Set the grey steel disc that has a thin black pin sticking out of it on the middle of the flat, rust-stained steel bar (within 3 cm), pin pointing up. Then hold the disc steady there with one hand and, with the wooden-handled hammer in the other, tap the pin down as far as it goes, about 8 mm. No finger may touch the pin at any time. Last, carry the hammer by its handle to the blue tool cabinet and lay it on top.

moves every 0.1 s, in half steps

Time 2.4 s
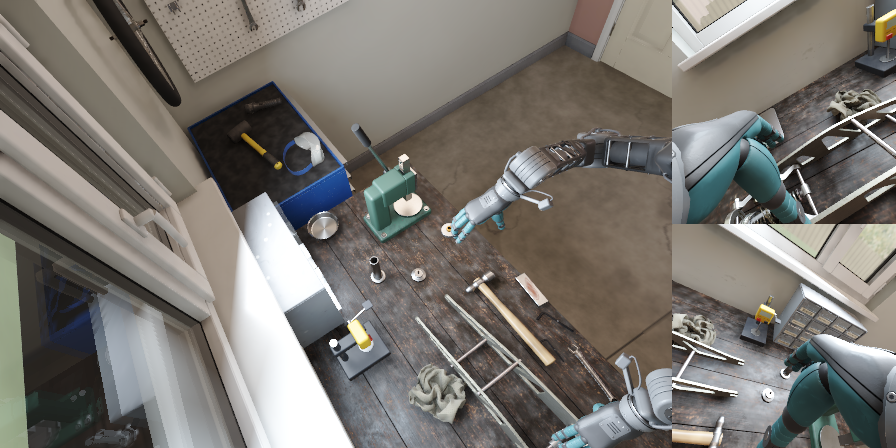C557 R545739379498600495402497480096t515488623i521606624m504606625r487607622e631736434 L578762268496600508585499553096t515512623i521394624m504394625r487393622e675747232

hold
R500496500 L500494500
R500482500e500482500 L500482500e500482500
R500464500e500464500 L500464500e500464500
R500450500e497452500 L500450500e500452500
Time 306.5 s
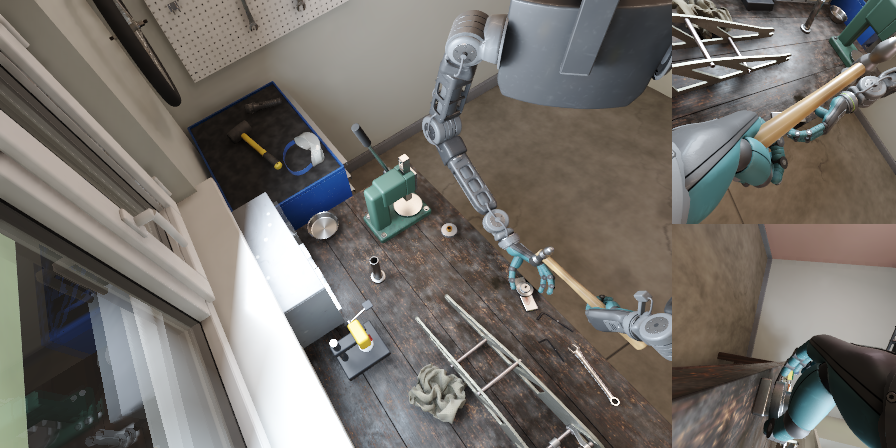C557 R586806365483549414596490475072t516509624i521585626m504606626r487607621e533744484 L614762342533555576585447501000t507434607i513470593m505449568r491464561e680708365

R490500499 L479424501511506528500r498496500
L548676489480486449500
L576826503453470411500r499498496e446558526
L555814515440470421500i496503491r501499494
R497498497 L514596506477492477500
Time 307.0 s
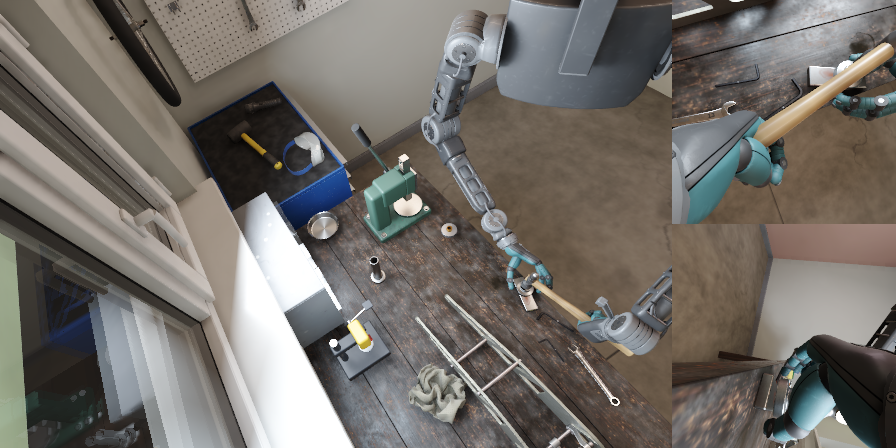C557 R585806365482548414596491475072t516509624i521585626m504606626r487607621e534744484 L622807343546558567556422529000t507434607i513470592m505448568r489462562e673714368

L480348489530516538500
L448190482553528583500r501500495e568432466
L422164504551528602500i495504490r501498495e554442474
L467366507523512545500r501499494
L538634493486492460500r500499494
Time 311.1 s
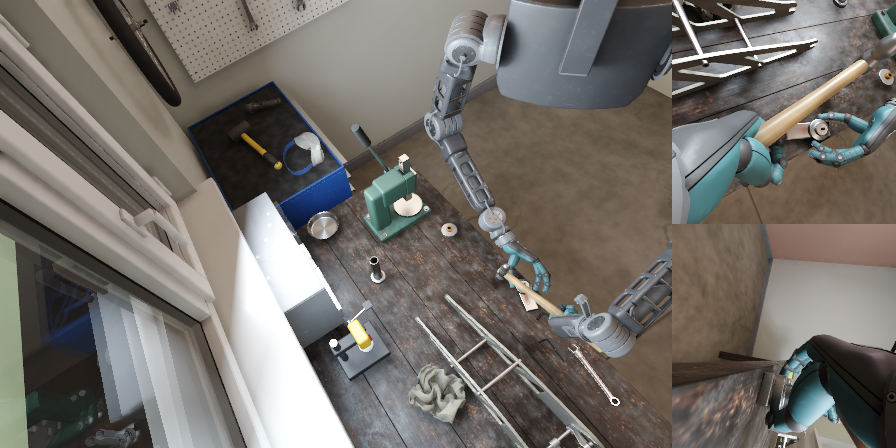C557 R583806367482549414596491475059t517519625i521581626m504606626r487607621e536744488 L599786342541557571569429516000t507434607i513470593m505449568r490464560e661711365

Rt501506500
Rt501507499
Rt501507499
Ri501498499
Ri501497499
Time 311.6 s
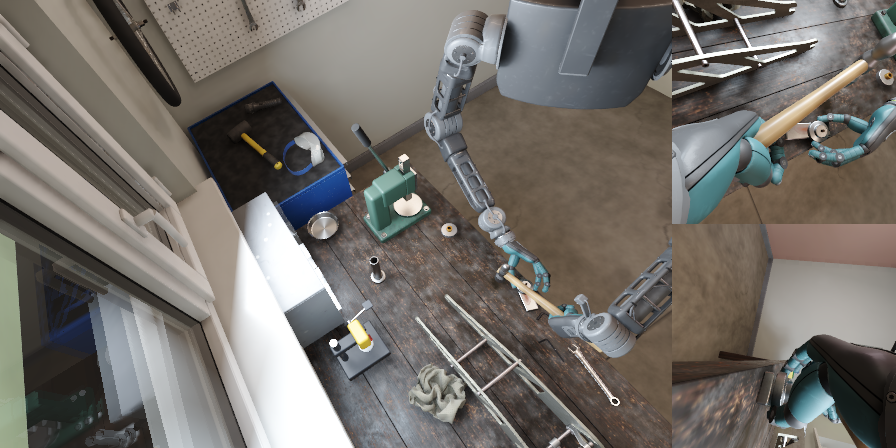C557 R583806367482548414596491475055t517524625i521582626m504606626r487607621e536744488 L599786342541557571569429516000t507434607i513470593m505449568r490464560e661711365

Rt501505499i501496499
Ri500495500
Ri499494500
Ri498493500
hold
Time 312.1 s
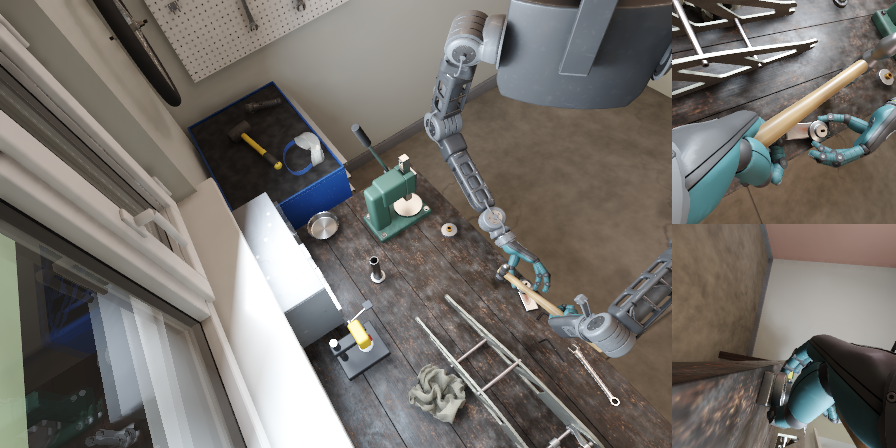C557 R583806367482548414596491475055t517523625i521580625m504606626r487607621e536744488 L599786342541557571569429516000t507434607i513470593m505449568r490464560e661711365

hold
R501500499
hold
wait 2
R499498496
R499496490
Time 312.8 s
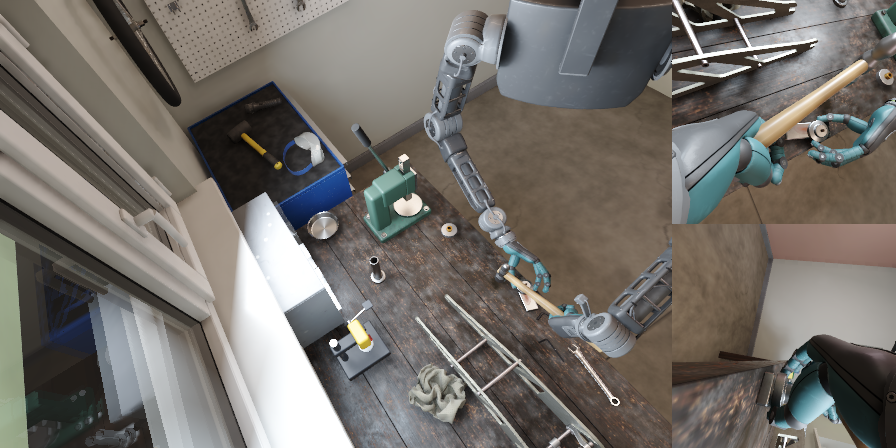C557 R583806366482549414596491475055t518523625i520580625m504606626r487607621e536744487 L599786342541557571569429516000t507434607i513470593m505449568r490464560e661711365

R499496484
R497498480
R496500482
R499502487
R500502494
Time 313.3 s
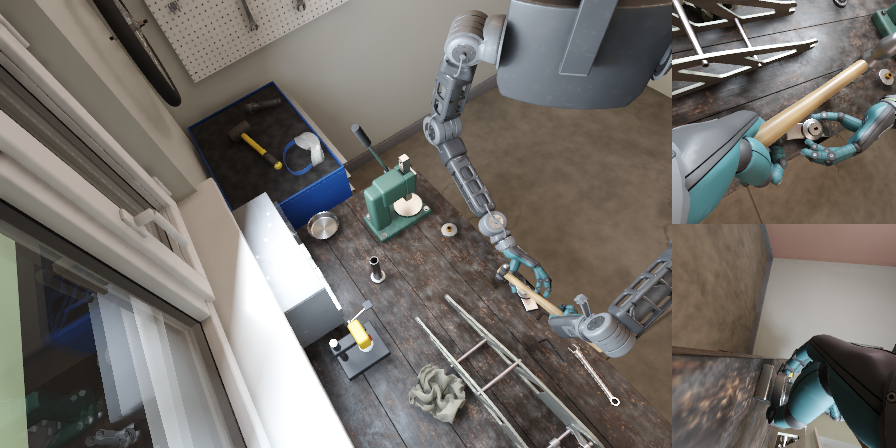C557 R583806362482549414596491475055t518523625i520580625m504606626r487607621e535745484 L599786342541557571569429516000t507434607i513470593m505449568r490464560e661711365

R500500497
hold
hold
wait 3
R497500500
hold
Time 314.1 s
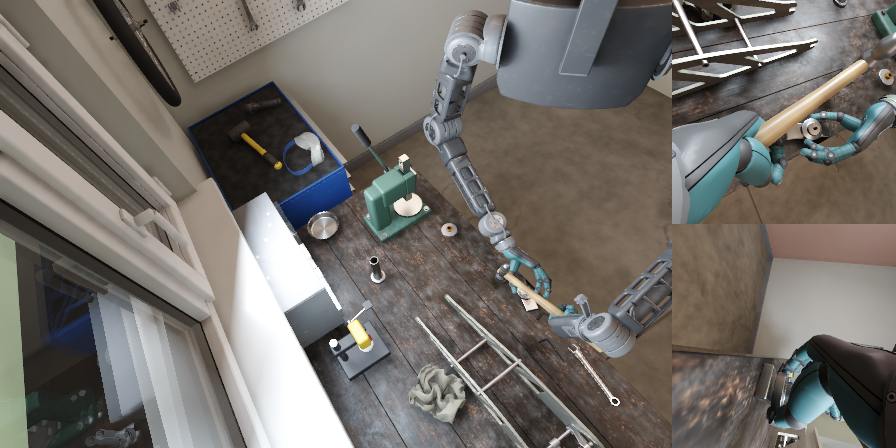C557 R583806362482549414596491475055t518523625i520580625m504606626r487607621e535745483 L599786342541557571569429516000t507434607i513470593m505449568r490464560e661711365

hold
hold
L576470480510504510500
L636424466518510524500e617474493
Re499498499 L590318477531514559500r500498498e623458490
Ri502501500 L487260504538516581500r501497498e572462490
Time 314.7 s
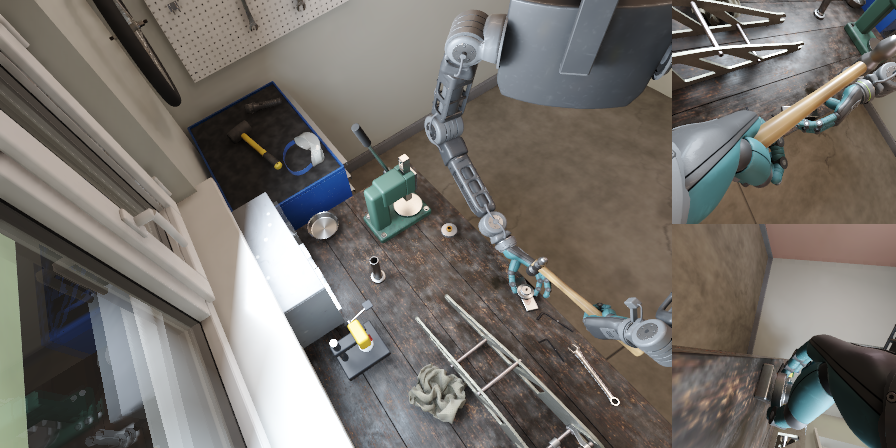C557 R584806362483549414596490475055t518523625i520580625m504606626r487607621e535744483 L616770339536555575580440505000t507434607i513470593m505449568r490464560e678707364

L480428503513506527500
Ri503500500 L547676490480488449500
Ri501497500 L575818501455472412500r500498495
Ri500495500 L555814515440470421500r500499494e429568537
Ri498493500 L517616508473490473500e479522513
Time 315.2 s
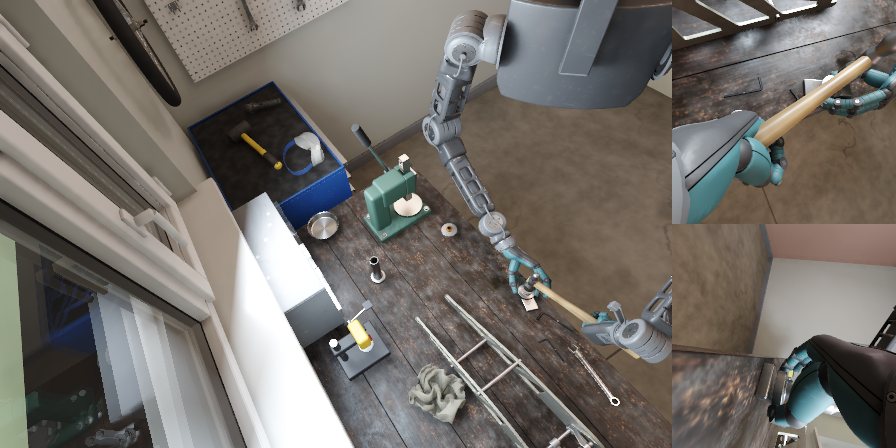C557 R583806362482548414596491475054t518525624i523583625m504606626r487607621e534744483 L622802339544558569559423526000t507434607i513470592m505448568r491463561e671714368

L484374490524514532500e535466479
L453210479550526575500r499499496e569436464
L421158500554528602500r498498497e557444474
Ri499498499 L455316509530516561500i495504490
L528584494493496476500r498498497
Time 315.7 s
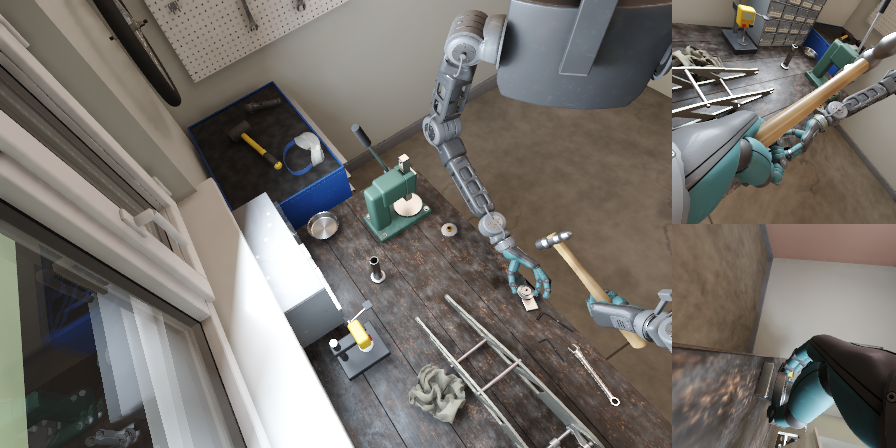C557 R583806362482548414596491475054t518524624i521581626m504606626r487607621e534744483 L611752339529556578590457497000t507434607i513470592m505448568r489463561e681704363

Ri498497499 L569782496462476419500r499498496
Ri498495499 L564832513443468412500r500498495e436568535
Ri499493500 L534708514456482451500r502498498
Ri500492500 L499468496504504510500r503497497
L470310479537520545500r503498495
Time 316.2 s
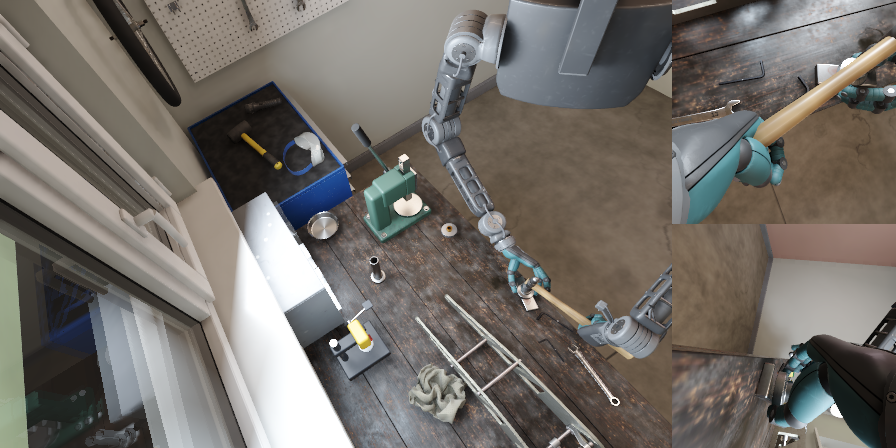C557 R583806363482549414596491475054t518525624i520581625m504606626r487607621e534744483 L622800340543557570562425523000t507434607i513470592m505448568r491463561e672714367

L452346480527516535500
L425456502509504514500r500499494
L401530517496496496500i495504490r499499493
L395534512493494493500e405502499
L432518506
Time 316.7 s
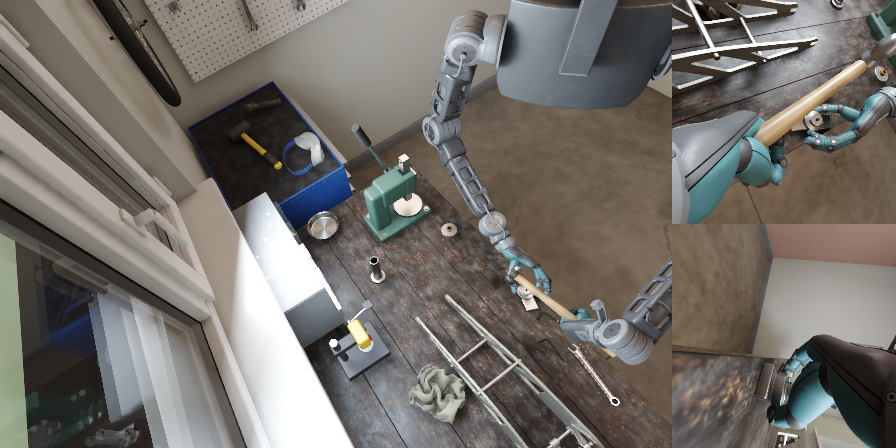C557 R583806362482549414596491475055t518524625i520580625m504606626r487607621e534744483 L602785339541556572570430515000t507434607i513470593m505449568r491464560e661710364

L479504501499498501500
L504500499500500503500
L501498499
Rt499493500i500508500
Rt499492500i500512500
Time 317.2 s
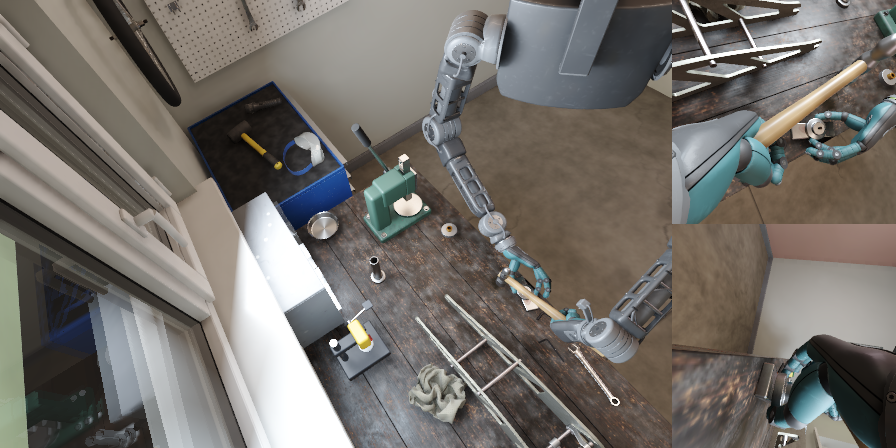C557 R583806362482549414596491475056t518523625i520581625m504606626r487607621e534744483 L600786339541556571569429516000t507434607i513470593m505449568r491464560e658710364

Ri500514499
Ri500504500
Ri501496500
Rt500499500i501493501
Ri501495500
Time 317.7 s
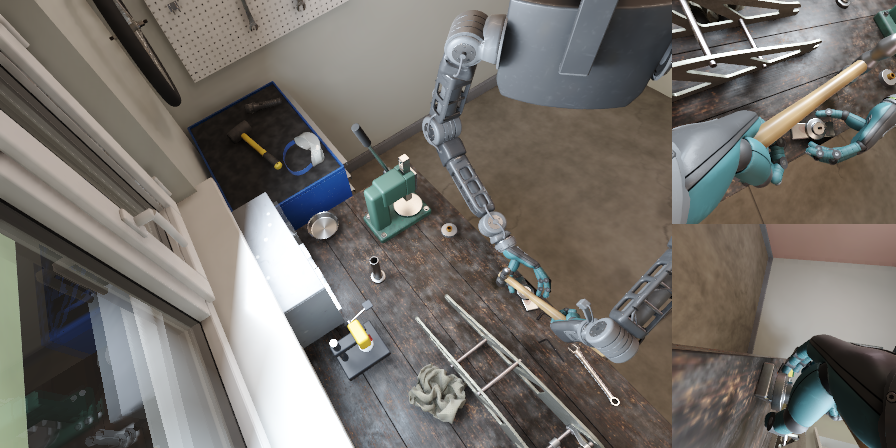C557 R583806362482549414596491475066t517516625i521588625m504606626r487607621e534744483 L600786339541557571569429516000t507434607i513470593m505449568r491464560e658710364

hold
hold
hold
L574470491509504511500
L630426488518510524500
L585320497533514558500e634468495
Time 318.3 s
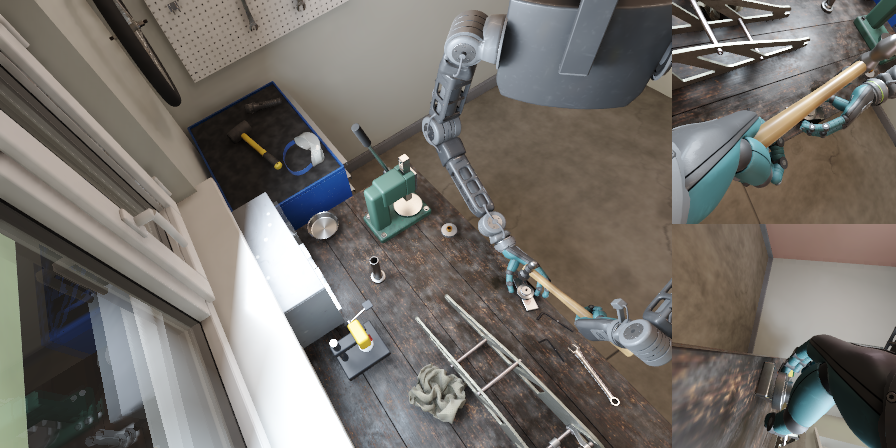C557 R583806362483549414596490475066t517515625i521586625m504606626r487607621e534744483 L616777338539555574575435508000t507434607i513470593m505449568r491464560e671709364

L483258514538518581500e575464493
L479424501511506528500
L548676489480488449500
L576820503455470412500r499498498
L555814518440470421500r498497499e434568535
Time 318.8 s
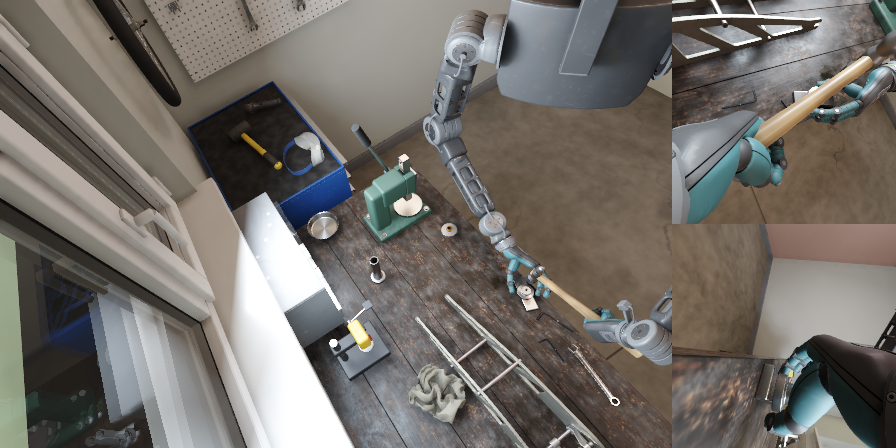C557 R583806363482549414596491475066t517515625i521586625m504606626r487607621e535744483 L621795339542557571564426521000t507434607i513470592m505448568r491464560e675711366

L516616507473490473500
L484374487526514531500
L453208479550526575500r500498495e566436465
L422158502553528603500r501499494e559442472
L453316510527516561500
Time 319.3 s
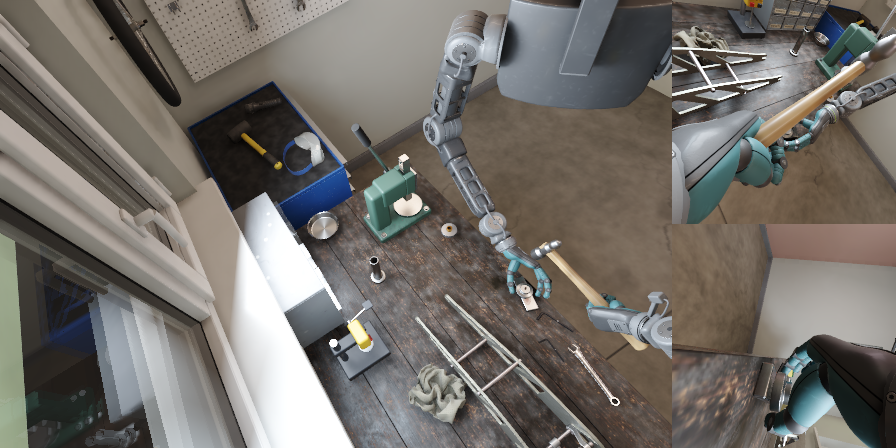C557 R583806362482549414596490475066t517515625i521586625m504606626r487607621e535744483 L611753340529556578590457498000t507434607i513470593m505448568r490463561e680706363

L525584494493496476500
L569782493464476419500r501499496
L564834513443468412500r501498495e432568534
L534708514455482449500r500498496
L499468496504506510500i496503491r500498495
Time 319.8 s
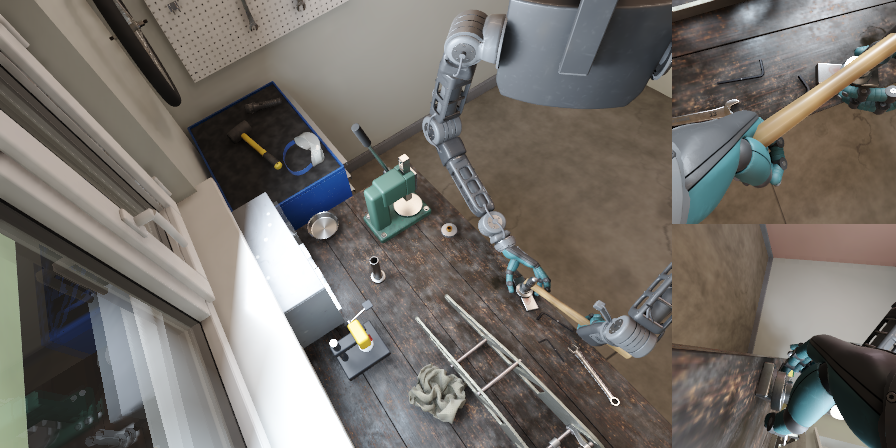C557 R582806363482549414596491475066t517515625i521586625m504606626r487607621e534744483 L622805340545558568558423528000t507434607i512471592m505448568r491463561e670715368

L472310480537520545500i495503491
L452346480527516535500r499499494
L426454500509504514500i495504490r499498498
L401528517496496496500r499497498
L397534513493494493500
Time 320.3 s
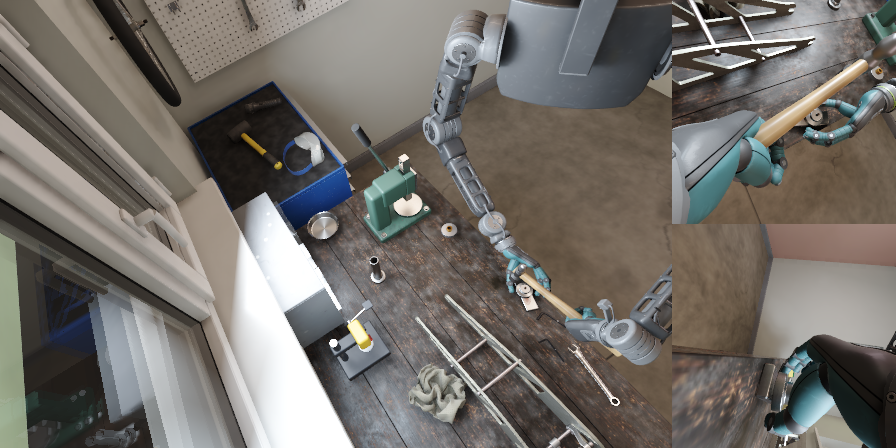C557 R583806363482549414596491475066t517515625i521586625m504606626r487607621e535744483 L605784339541556572570430514000t507434607i513470593m505448568r490463561e666710364

L431520504494498497500
Lr500498496
L501498499500500503500r500498495
L501496499
hold
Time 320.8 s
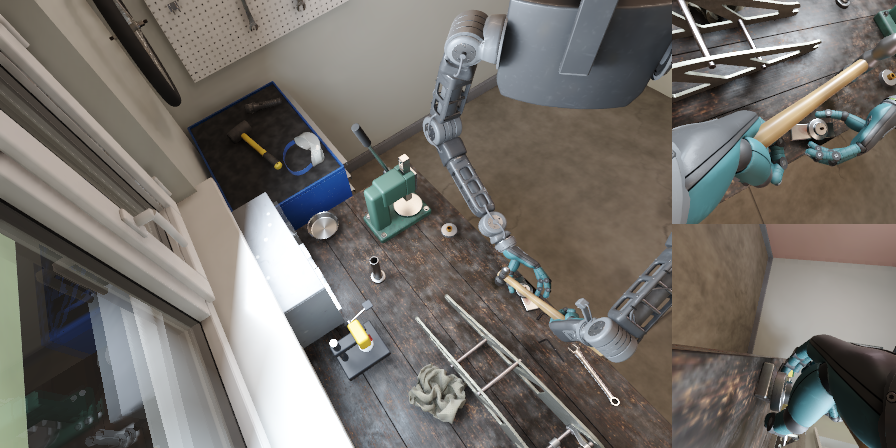C557 R583806362482549414596491475066t517515625i521586625m504606626r487607621e535744483 L599786340541557571569429516000t507434607i513470593m505448568r490463560e658711365

R499500501 L523490500504500507500e527496493
R497498506 L589466496513504513500e592490493
R500498508 L622408497521510530500r500498498
R501500504 L552298510534516565500r500498497
L475278514533516575500r500498496
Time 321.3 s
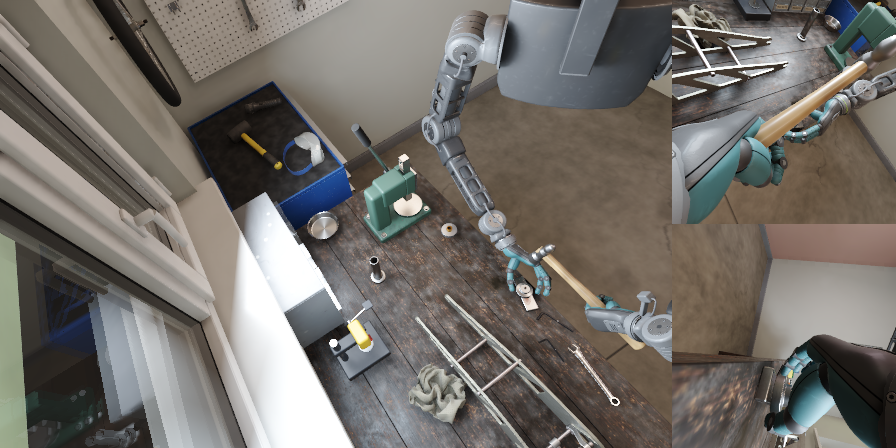C557 R583806364483549414596490475066t517515625i521586625m504606626r487607621e533744484 L612759342532555577587450500000t507434607i513470592m505448568r490463561e680707364

R493500499 L493474496506502511500e503494497
L555712487474484438500r500499495e462528510
L574826505450470411500r500499494e443558528
L548786517443474429500e438566537
L510570504483494486500r500498497e490516510
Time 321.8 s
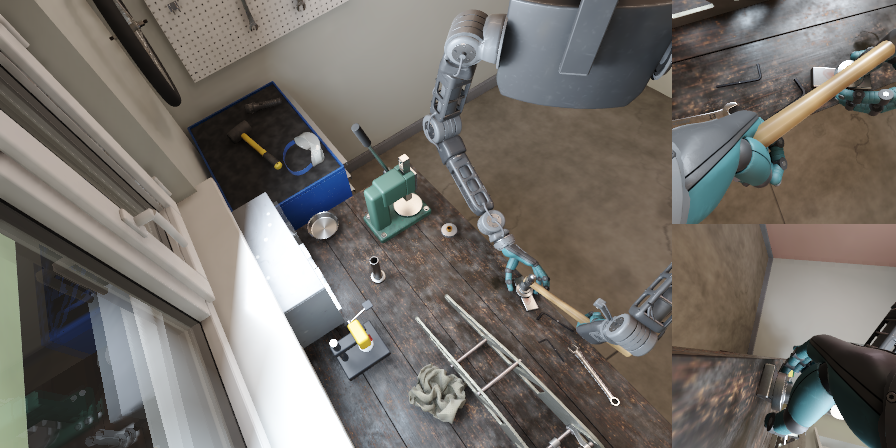C557 R582806364482549414596491475066t517515625i521586625m504606626r487607621e535744485 L622807341546558567556422529000t507434607i512471592m505448568r490464560e671714368

L479338487533516541500e540462477
L446192483553528583500e568436466
L419168504551528602500r499497498e552448476
L467366507520512545500
L540632491486492460500r499498497
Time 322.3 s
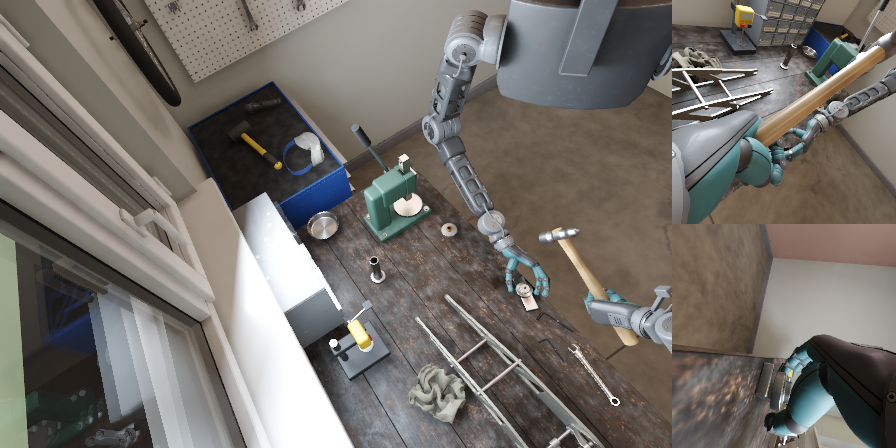C557 R582806363482548414596490475066t517515625i521586625m504606626r487607621e534744485 L612758340531556577588452500000t507434607i512471592m505448568r490463562e681705363

L572804498460472415500r500499496
L558830515440468415500r501499494e429570537
L525664511463486460500
L491418492514510523500r502499493
L467300476537520548500
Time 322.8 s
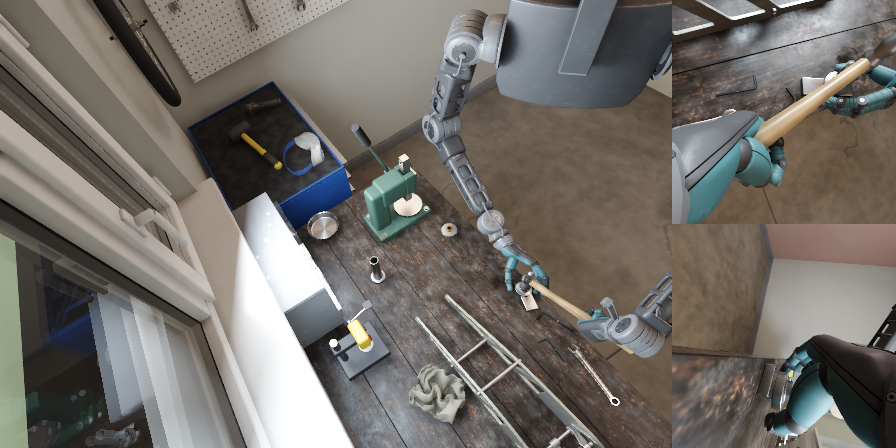C557 R582806364482549414596491475066t517515625i521586625m504606626r487607621e534744485 L620791340542556571567428518000t507434607i513470593m505449568r491465559e673713367

L448366485
L419476504506502508500
L395534517496496496500
L402530510493496493500e408502499
L442516504
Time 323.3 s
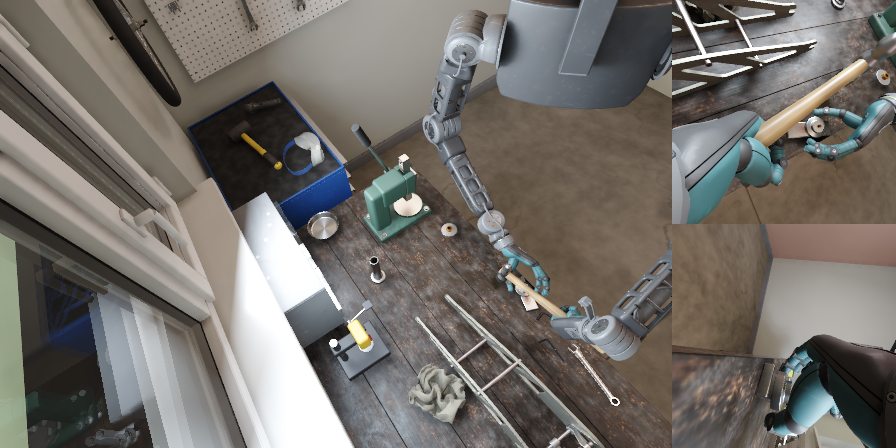C557 R582806364482548414596491475066t517515625i521586625m504606626r487607621e535744485 L599786341542556572569429515000t507434607i513470593m505448568r492465560e660711365

hold
hold
hold
R499496499e500498500 L499494499
R499484499e500486500 L499482499e504486499
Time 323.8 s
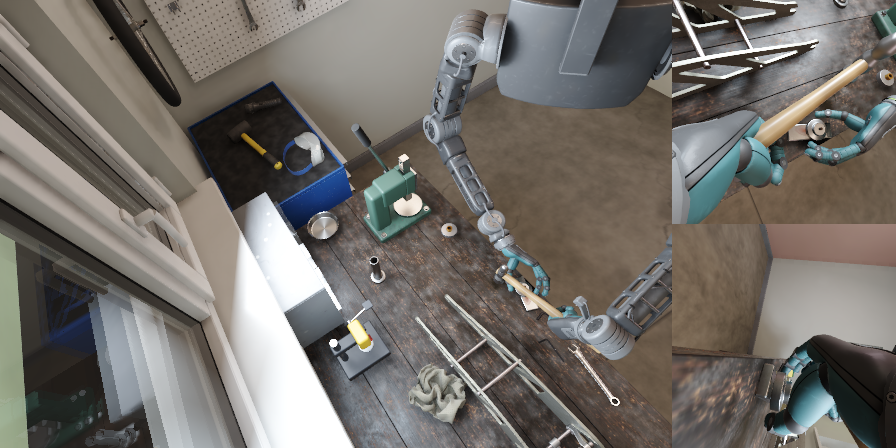C557 R582805364482549414596490475066t517515625i521586625m504606626r487607621e535744485 L599786341542556571569429516000t507434607i513470593m505448568r492465560e658710365

R499468499e500470500 L499466499e504468499
R499452499e484456496 L499450499e507456499
R500444500e459448485 L500442500e510454499
R500448500e467450487 L500446500e507456499
R499454499e494456497 L499454499e501458501
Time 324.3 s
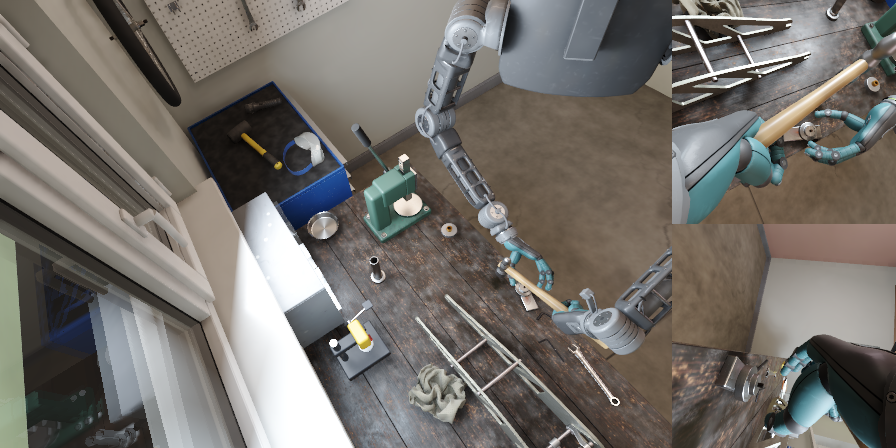C557 R582793364482548414596491475066t517515625i521586625m504606626r487607621e529734483 L598773341542557571569429516000t507434607i513470593m505448568r492465560e660700364

R503458500e507458501 L500458500e500458500
R500460500e516460507 L500460500e499458501
R499470499e542466514 L499468499e494462503
Re535482513
hold
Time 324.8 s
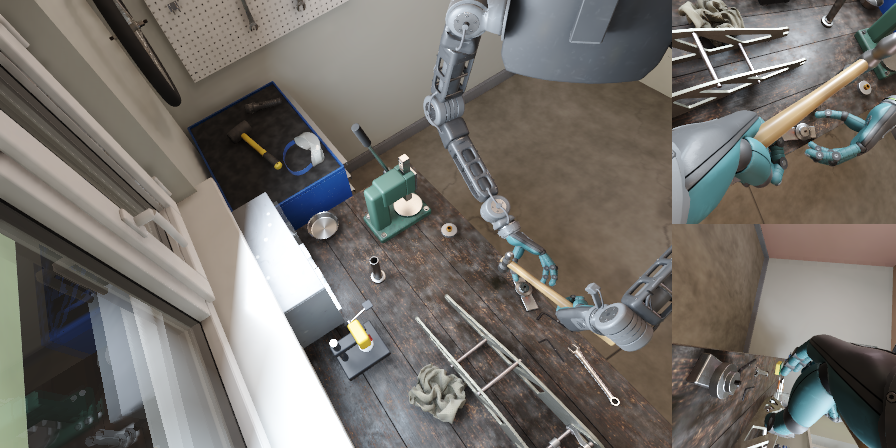C557 R583786364483549414596490475066t517515625i521586625m504606626r487607621e535725485 L599767341542556571569429516000t507434607i513470593m505448568r492465559e658690365

hold
hold
hold
R506498506 L510486493497496503500
R514498514 L523474483494494503500
